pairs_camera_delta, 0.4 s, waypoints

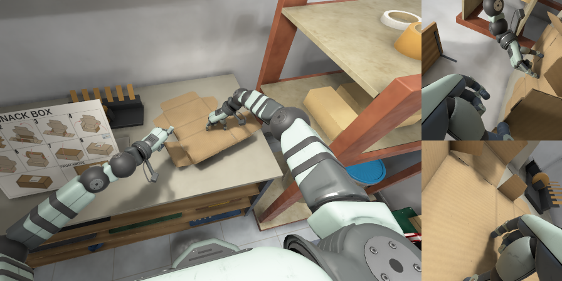R 23 -54 837, -1 57 82, -100 3 -3, 48, tips 13 -3 104, 12 78 105, 5 37 61, -9 34 55. L -162 -6 673, 9 -1 100, -57 82 6, 28, tips 15 -12 90, 13 -67 91, 5 -37 63, -9 -34 56. Base. Head -13 55. Camera 671, 0 -57 -82

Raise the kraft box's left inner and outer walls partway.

R: position x=+0 y=+7 z=+5 rotation rx=-0.4 ry=+0.0 rz=-0.3 grip=-3 thumb thumb_x=+0 thumb_y=+3 thumb_z=+1 index index_x=+0 index_y=+0 index_z=+1 middle middle_x=+0 middle_y=+0 middle_z=-1 ring ring_x=+0 ring_y=+0 ring_z=-1 | L: position x=+6 y=-5 z=+0 rotation rx=-0.2 ry=-0.1 rz=-0.1 grip=+1 thumb thumb_x=-1 thumb_y=+1 thumb_z=+0 middle middle_x=+0 middle_y=+0 middle_z=+0 ring ring_x=+0 ring_y=+0 ring_z=-1 | base forward=+0 left=-1 turn_left=+0.0
